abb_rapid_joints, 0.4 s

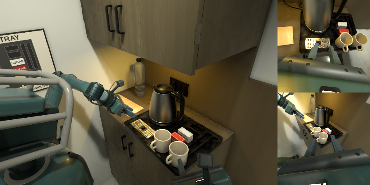R joints 87 89 -56 129 125 -44 -33, 394 -202 239, 55 77 -33, 83 -46 30, 46. L joints 126 60 -96 135 -101 76 67, 427 179 158, 69 -13 -71, -19 -98 -1, 35. Torso joints 247. Base. Camera 125 -399 629, 45 75 -49, 84 -53 -5
T_ROB_R: MoveAbsJ [86.8,89.2,-56.1,129.1,124.9,-43.9,-32.6], vmax, fine, tool0;
T_ROB_R: g_MoveTo 46.0;
T_ROB_L: MoveAbsJ [125.6,60.3,-96.2,134.9,-100.7,76.4,67.1], vmax, fine, tool0;
T_ROB_L: g_MoveTo 35.5;
Set_torso [247.5];
Set_base [0.0,0.0,0.0];

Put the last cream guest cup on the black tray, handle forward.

T_ROB_R: MoveAbsJ [86.8,89.2,-56.1,129.1,124.7,-44.0,-32.5], vmax, fine, tool0;
T_ROB_L: MoveAbsJ [125.8,69.2,-94.0,131.2,-94.1,74.5,50.1], vmax, fine, tool0;
